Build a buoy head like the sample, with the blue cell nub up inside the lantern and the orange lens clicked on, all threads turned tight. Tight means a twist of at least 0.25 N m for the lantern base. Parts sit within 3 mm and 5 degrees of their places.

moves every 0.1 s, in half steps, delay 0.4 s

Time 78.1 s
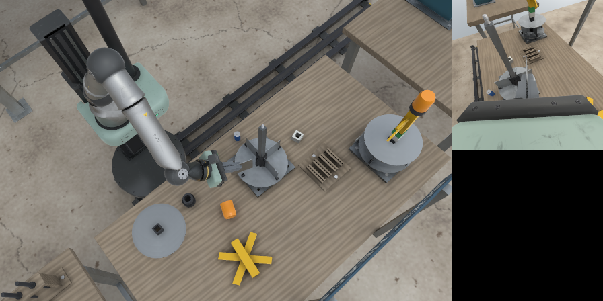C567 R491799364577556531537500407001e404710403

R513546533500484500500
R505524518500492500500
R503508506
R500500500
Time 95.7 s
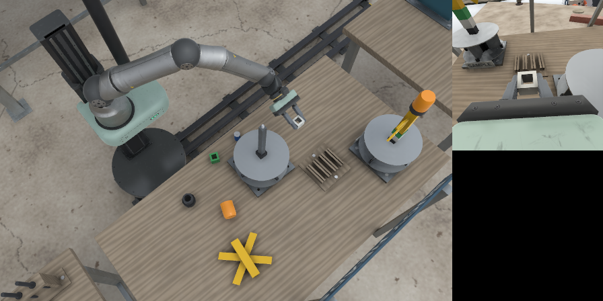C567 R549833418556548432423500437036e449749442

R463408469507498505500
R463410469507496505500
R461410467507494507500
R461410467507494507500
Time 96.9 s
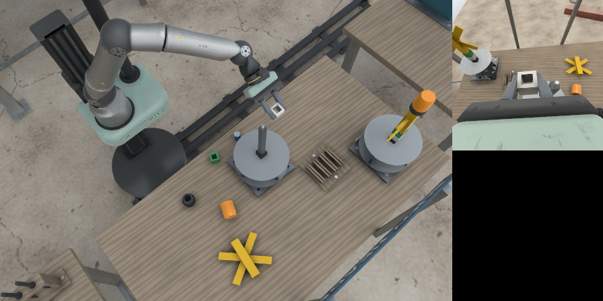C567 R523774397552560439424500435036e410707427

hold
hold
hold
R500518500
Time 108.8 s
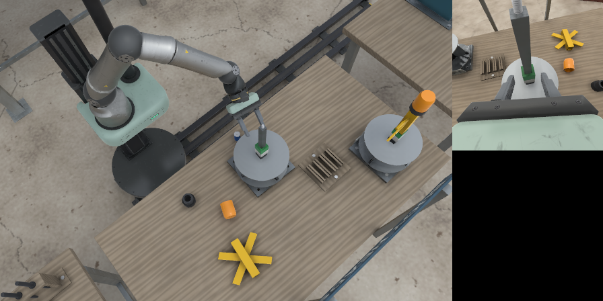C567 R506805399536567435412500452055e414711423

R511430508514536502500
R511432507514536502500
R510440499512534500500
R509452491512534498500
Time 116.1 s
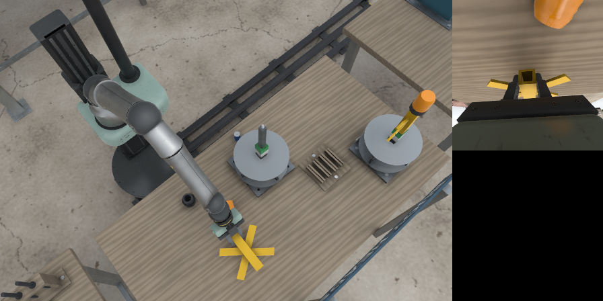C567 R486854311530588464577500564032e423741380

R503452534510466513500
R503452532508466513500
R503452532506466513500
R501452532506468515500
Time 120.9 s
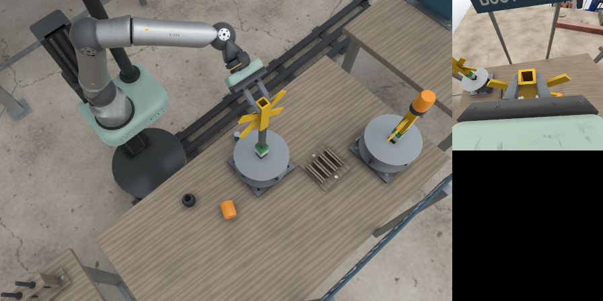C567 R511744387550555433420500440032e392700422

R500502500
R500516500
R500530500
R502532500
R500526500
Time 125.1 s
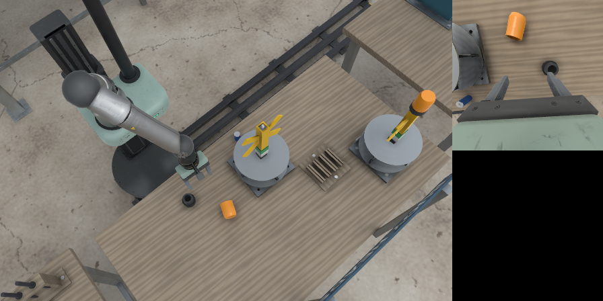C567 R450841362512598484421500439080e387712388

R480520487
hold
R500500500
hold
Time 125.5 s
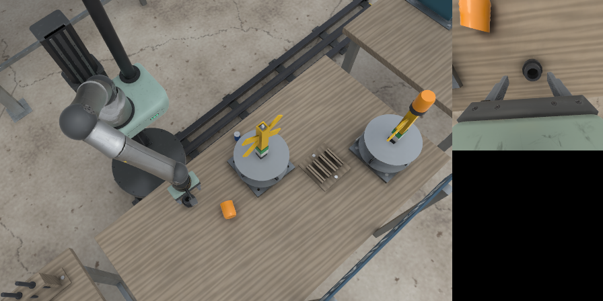C567 R439855353502600499420501440080e383725370

R500506500
R500532500
R500558500
R502556500
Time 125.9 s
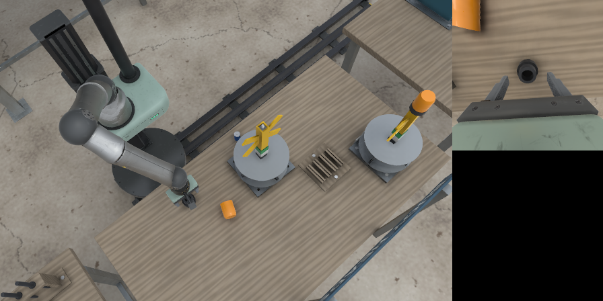C567 R437856352500600500420500439080e382727367

R500540502
R500526502
R500516500
hold
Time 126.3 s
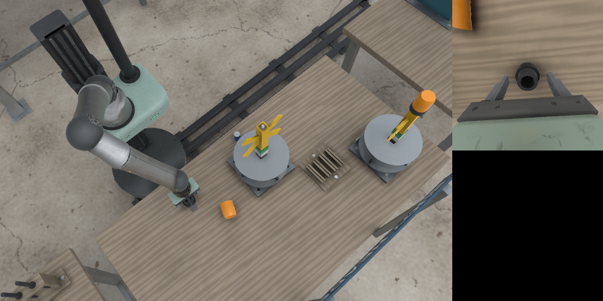C567 R437865352500600500420500440080e385731364

hold
hold
R500500500500500500460
R500500500500500500460
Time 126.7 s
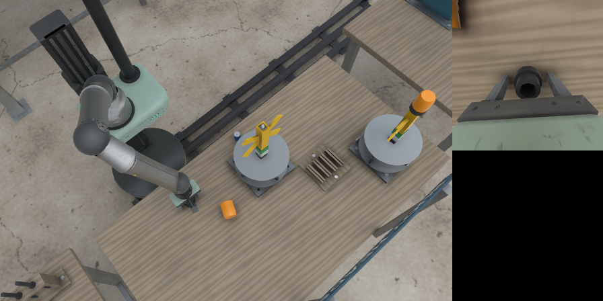C567 R437870353500600500420500440080e389735362

R500500500500500500460
R500500500500500500490
R500500500500500500490
R500500500500500500490
hold
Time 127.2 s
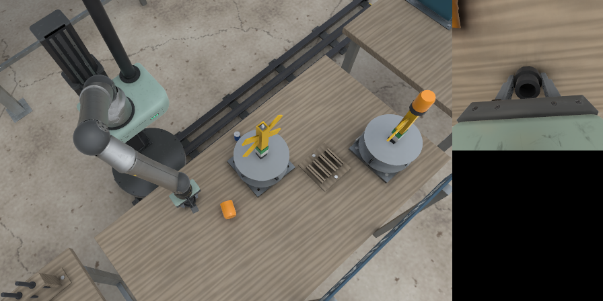C567 R437870353500600500420500440053e389735362

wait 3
R507456503
R517410508500498500500
R529396516500496502500
R542404522500494502500
R548406527500494500500
R549406529500494500500
R549410531500494500500
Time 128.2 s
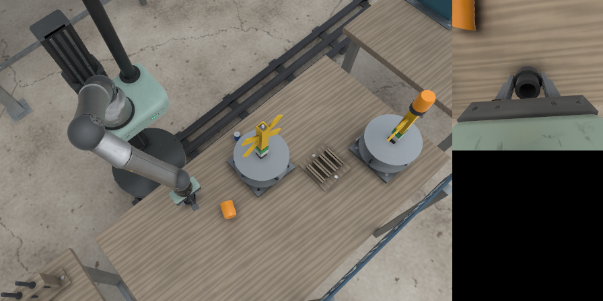C567 R439860353500600500421500439053e385730366

R549410535502494500500
R547410536502494500500
R547412536500494500500
R548412538500494500500
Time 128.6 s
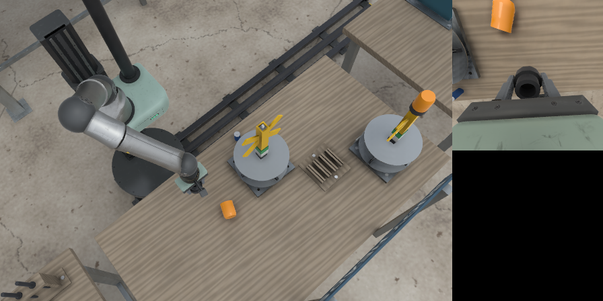C567 R449839359500600499424499436053e383720374

R548412538500494500500
R548412538500494500500
R548412540500494500500
R548412540500494500500
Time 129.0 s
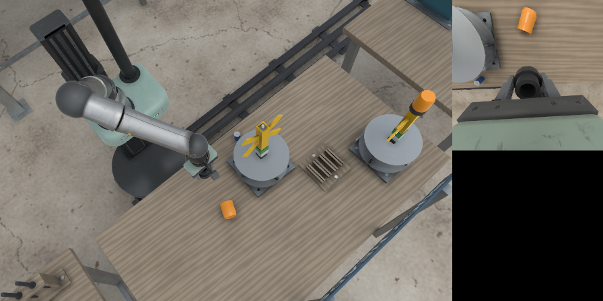C567 R460819367500600500427500432053e383714382

R548412538500494500500
R552414537500494500500
R558418538500494500500
R570432537500492500500
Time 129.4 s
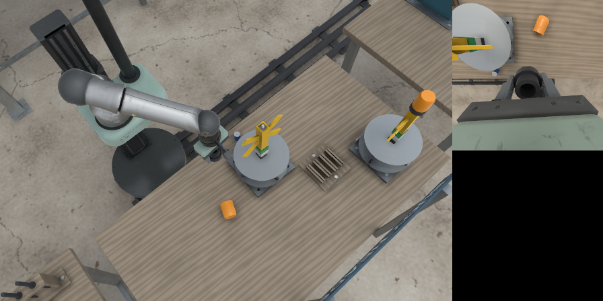C567 R470799376500600499430500429053e386710389

R583448531500492500500
R596478521500492500500
R599504512500492500500
R586518506500492500500
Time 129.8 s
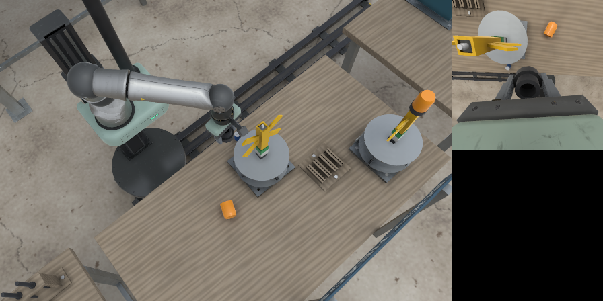C567 R482779385500600499434500425053e392710393

R563516503
R533508501500498498500
hold
hold
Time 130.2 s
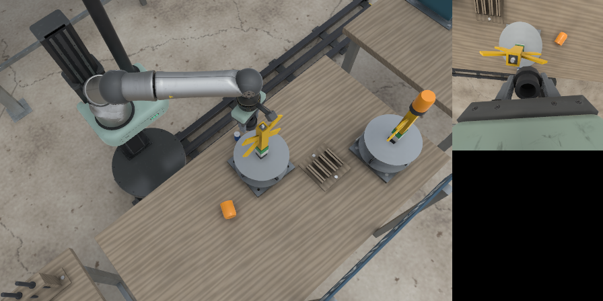C567 R502773390499600500439500421053e412721393

R500500500
hold
hold
R500502500
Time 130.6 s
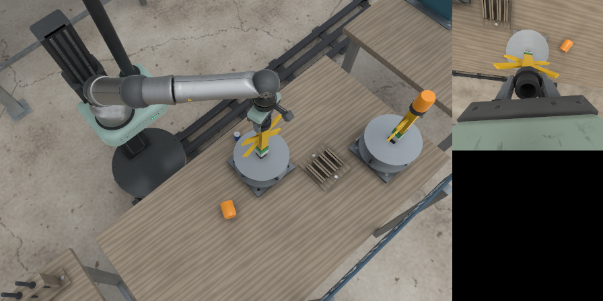C567 R510776390500600500440500420053e421727394

R500506500
R500510500
R500512502
R500516502
R500514500
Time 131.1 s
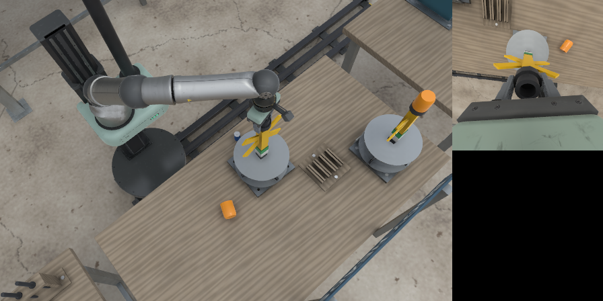C567 R511776390500600500440500420053e421727394

R500508500
hold
hold
R500502502500544500500
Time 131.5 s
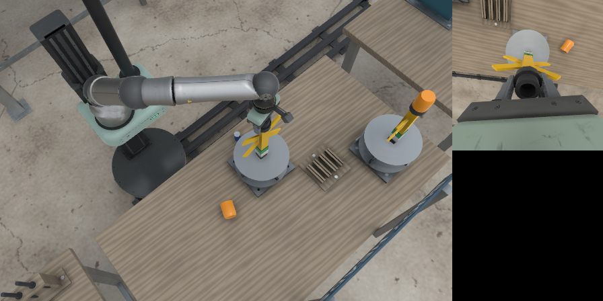C567 R510779390500600500440500420053e420727393

R500502502500590500500
R500502502500606500500
R500502502500606500500e500492514
R500502502500606500500
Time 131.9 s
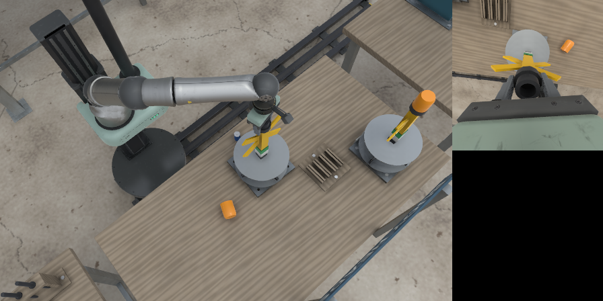C567 R510780390500600500437500422053e420727393

R500502502500606500500
R500502502500606500500
R500502502500606500500
R500502502500606500500
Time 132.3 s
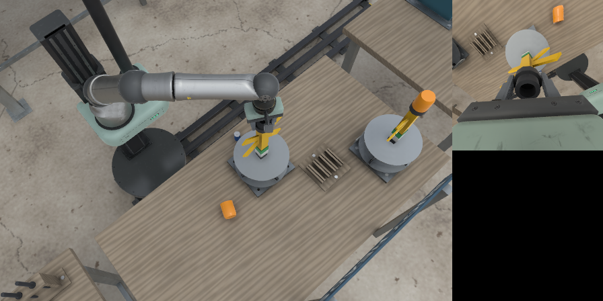C567 R510780390500600500400500491053e420725396

R500502502500606500500
R500502502500606500500
R500502502500604500500
R500502502498604500500
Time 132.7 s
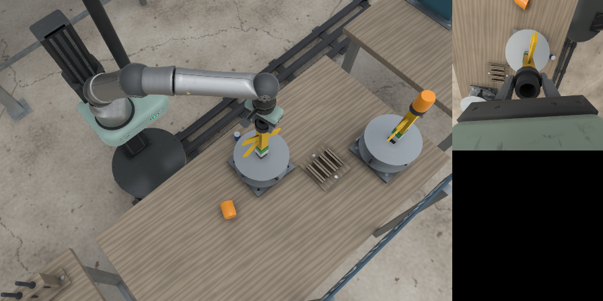C567 R511780390500600500425500566053e421723400

R500502502498606500500
R500502502498606500500
R500502502500606500500e502496512
R500502502498606500500
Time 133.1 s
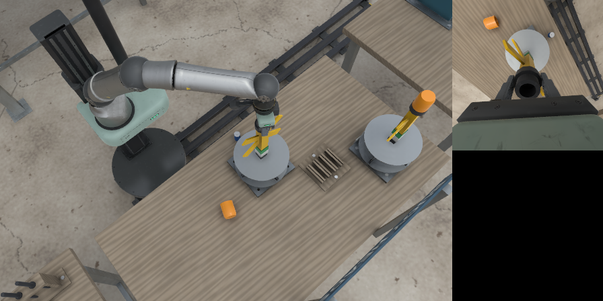C567 R511780390500600500496500600053e421721405

R500502502498604500500
R500502502498604500500
R500502502500606500500
R500502502500606500500
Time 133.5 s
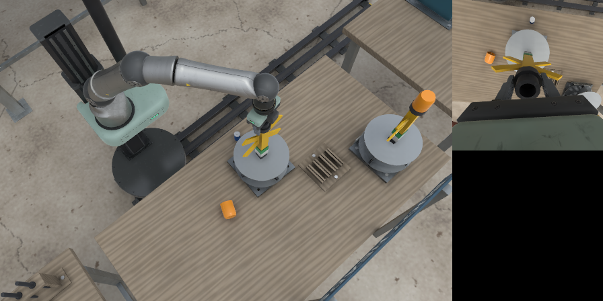C567 R511780390500600500570500572053e422720408

R500502502500604500500
R500502502500604500500
R500502502500606500500
R500502502500606500500
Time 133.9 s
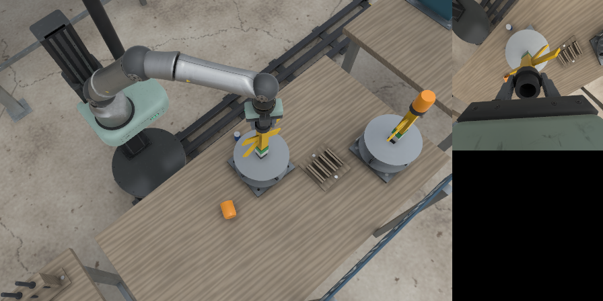C567 R511780390500600500600500499053e423719412

R500502502500598500500
R500502502500560500500
R500502502500520500500
hold
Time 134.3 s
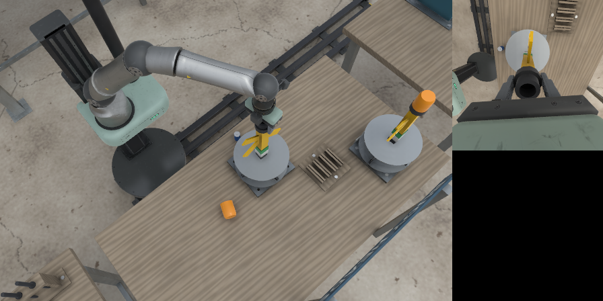C567 R511780390500600500569500427053e424719416

hold
R500500500500500500500
hold
hold
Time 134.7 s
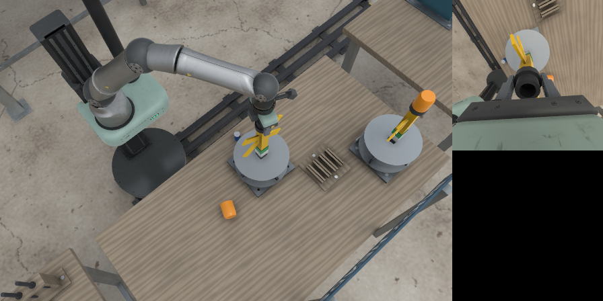C567 R510780390500600500537500407053e424719419

hold
R500500500500500500511
hold
R500500500
hold
R500500500500482500500
R500500500500442500500
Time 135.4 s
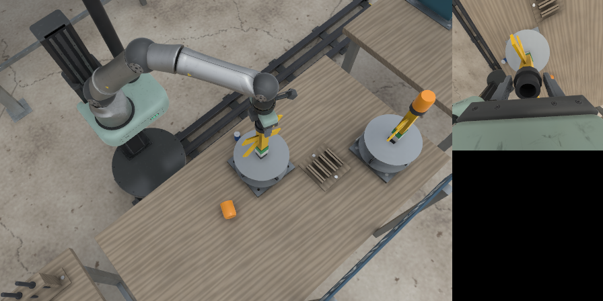C567 R511780390500600500537500407064e424719419

R500502500500408500500
R500502500500396500500
R500500500500396502500
R500500500500396502500
R500500500500394500500
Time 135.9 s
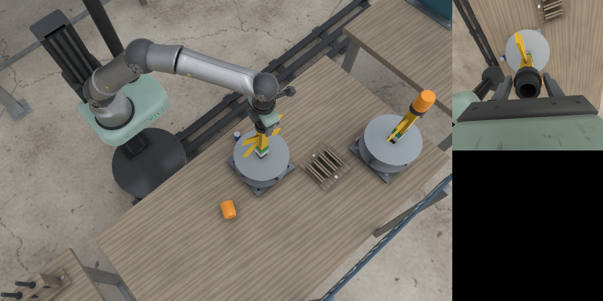C567 R511780390500600500555500417064e424719418

R500500500500396500500
R500500500500396500500
R500500500500396500500
R500500500500396500500
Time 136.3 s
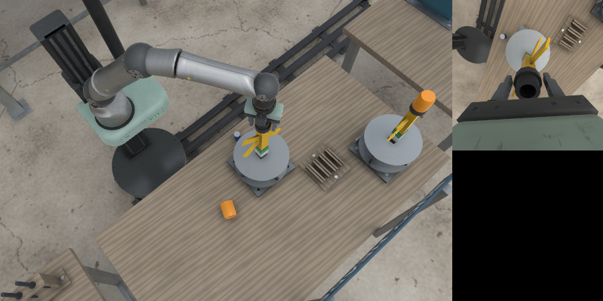C567 R511780390500600500598500481064e423719414

R500502502500394500500
R500502500500394502500
R500500500500396502500
R500500500500396500500
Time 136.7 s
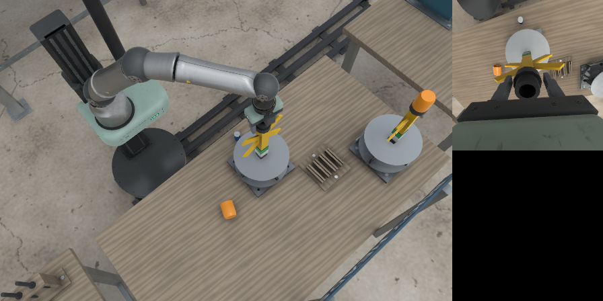C567 R510780390500600500582500558064e422719411

R498498500500396500500
R500498500500396500500e496508474
R502502500500396500500
R500502498500396500500
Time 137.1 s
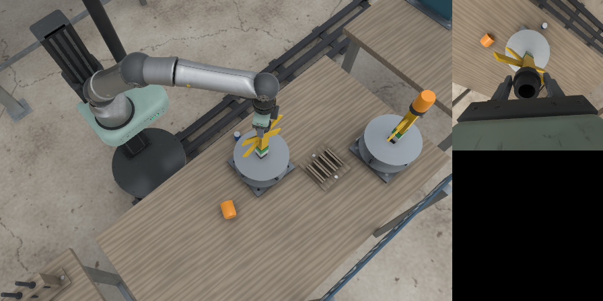C567 R511780391500600500514500599064e422721407

R498500500500394500500
R500500500500394502500
R500500500500396502500
R500500500500396500500
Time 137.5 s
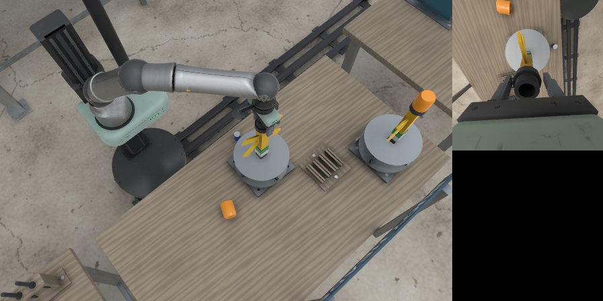C567 R511780390500600500439500579064e421722402

R500500500500396500500
R500500500500396500500
R502500500500396500500
R500500500500412500500
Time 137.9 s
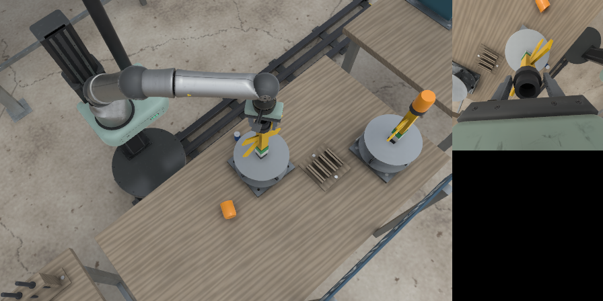C567 R511780390499600500401499510064e421724398

R500502500500452500500
hold
hold
R500500500500500500487
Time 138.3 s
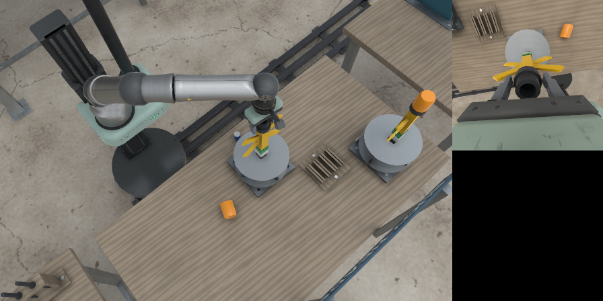C567 R510780390500600500423500436064e420726395

R500500500
hold
hold
R500500502502504500497
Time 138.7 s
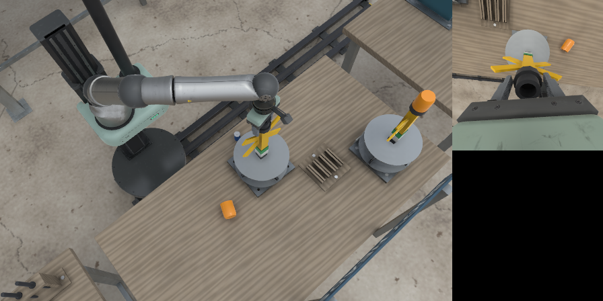C567 R510780390500600500439500421064e420726394

R500500502502536500500
R500500502500578500500
R500500502500600500500e500492512
R500500502500604500500
R500500500500604500500
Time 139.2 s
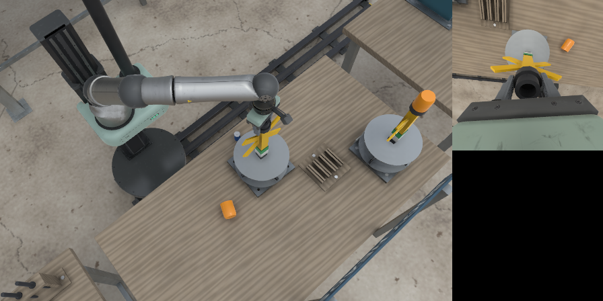C567 R510780390500600500438500422053e420726394

R500500502500604500500
R500500502500604500500
R500500502500604500500
R500500502500604500500
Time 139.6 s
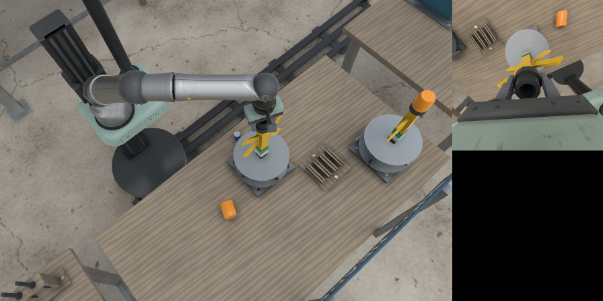C567 R510780390500600500402500479053e420725397

R500500502500604500500
R498500502500604500500
R498500502498604500500
R498500502498604500500
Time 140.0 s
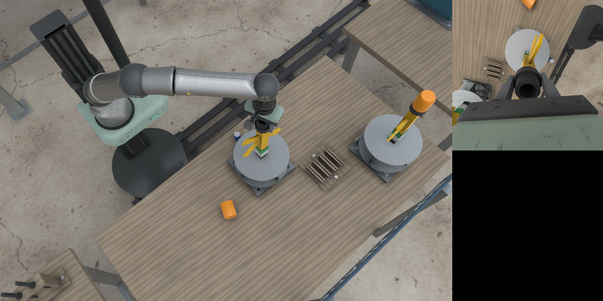C567 R511780390500600500417500555053e421723401

R498500502500604500500
R498500502500604500500
R498500502498604500500
R498500502500604500500
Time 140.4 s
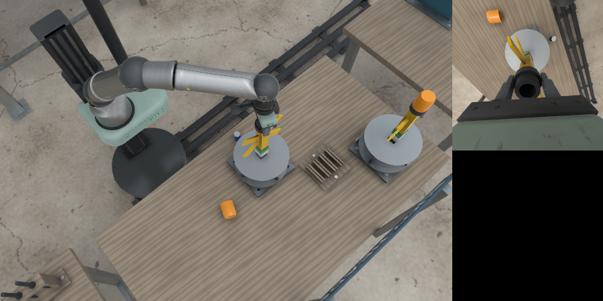C567 R511780390500600500481500598053e421721405

R498500502500604500500e502498512
R500500502500604500500
R500500502500604500500
R500500502500604500500
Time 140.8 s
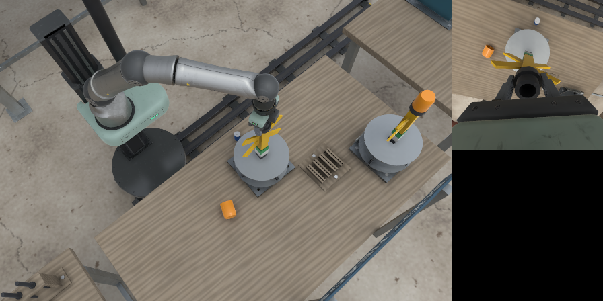C567 R511780390500600500557500582053e422720409

R500500502500604500500
R500500502500604500500
R500500502500604500500
R500500502500604500500
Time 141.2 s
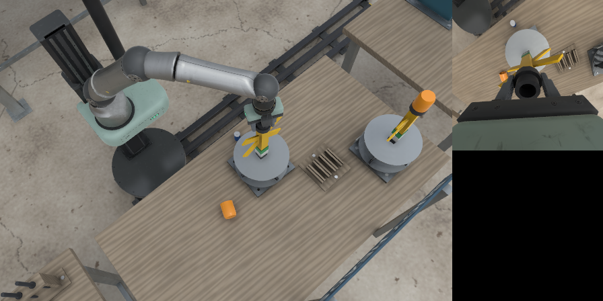C567 R511780390500600500599500516053e423719413

R500500502500604500500
R500500502500604500500
R500500502500600500500
R500500502500568500500
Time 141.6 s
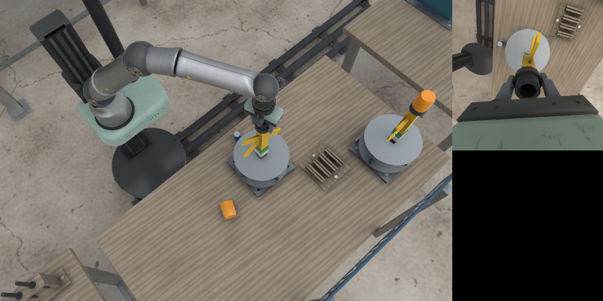C567 R510780390500600500580500440053e424719417

R500500502500526500500
hold
hold
R500500502500498500511
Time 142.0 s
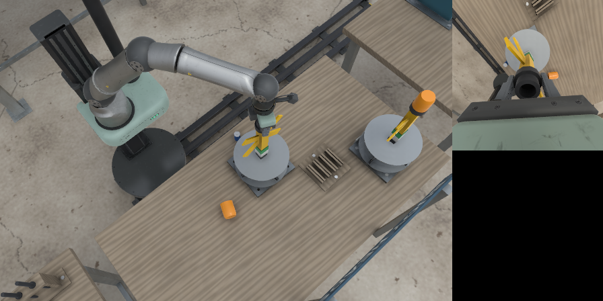C567 R510781390500600500514500401053e425719421

hold
hold
R500500498
R500500498500484500500
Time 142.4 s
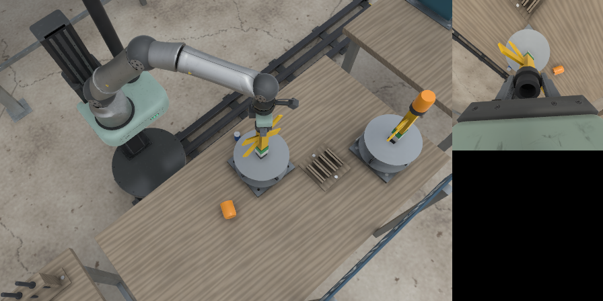C567 R510781390500600500502500400053e425719421

R500500500500442500500
R500500500500408500500
R500500498500398500500
R500500498500396500500
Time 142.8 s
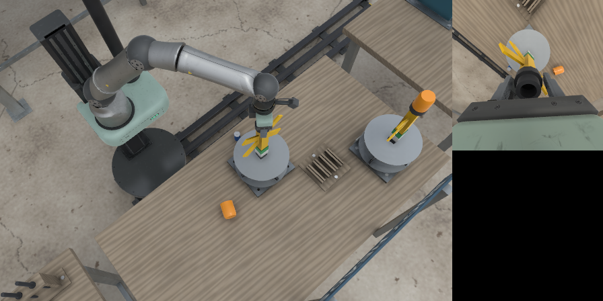C567 R511780390500600500504500400064e425719421

R500500500500396500500
R500500500500396500500
R500500500500394500500
R500500500500394500500e495502477
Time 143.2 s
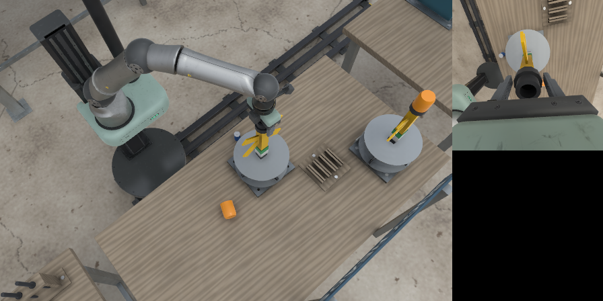C567 R510781390500600500566500425064e424719418

R500500500500396500500
R500500500500396502500
R500500502500396502500
R500500500500396500500
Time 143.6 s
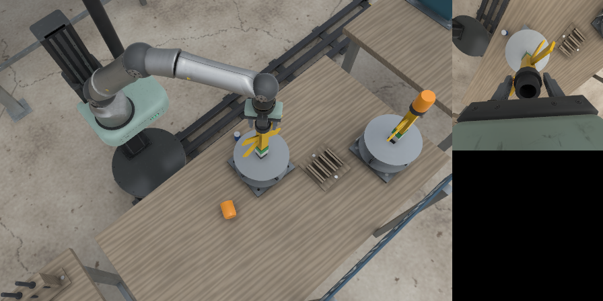C567 R510780390500600500600500496064e423719415

R500500500500396500500
R500500502500394500500
R500502500500394500500
R500500498500396500500
